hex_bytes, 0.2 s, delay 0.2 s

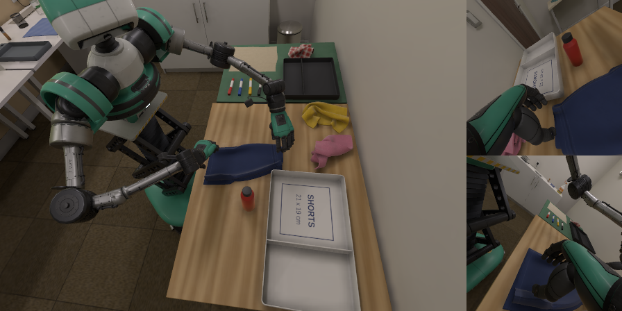R -189 759 519, 3 99 14, 19 -14 97, 55, tips 15 12 124, 21 82 125, 4 82 125, -13 82 121, -28 85 109. L 97 759 572, -1 100 0, -23 0 97, 49, tips 15 -15 125, 21 -79 125, 4 -79 126, -12 -80 122, -28 -81 110. Base. Camera 876, -8 82 57, 99 10 0

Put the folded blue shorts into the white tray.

79680080582180895C6517FF7DD8008018178007FF8178007FF81780080081A80086288D7FE80A8426E074D7FD81A8008017DA8007FF7E78017FF7EB8007FF7DC800800800800
